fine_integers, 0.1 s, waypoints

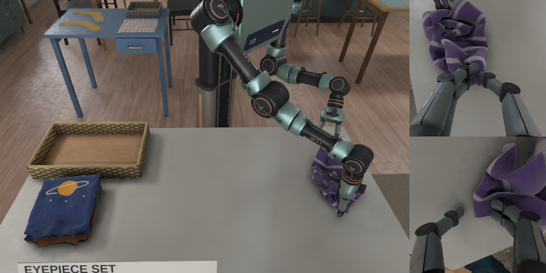R 632 -140 21, 8 9 -99, -25 97 7, 46, tips 0 -32 145, 12 31 146, -12 31 147. L 446 62 67, 26 -59 -76, -94 -33 -7, 0, tips 0 7 147, 12 -6 148, -12 -4 147. Base. Camera 724 -907 872, -53 53 -66, 70 71 0
63189,-13980,2090,-3793,30268,1254,4571,0,-3200,14549,1151,3081,14646,-1152,3081,14654,44561,6229,6686,21547,-15723,8435,0,0,723,14710,1151,-580,14847,-1151,-439,14748,0,0,0

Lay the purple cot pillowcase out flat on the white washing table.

63197,-13981,1825,-3792,30268,1253,4538,0,-3180,14537,1151,3090,14640,-1152,3093,14647,44519,6232,6707,21628,-15649,8476,0,0,-173,14355,1152,260,14502,-1152,198,14545,-5,-11,1
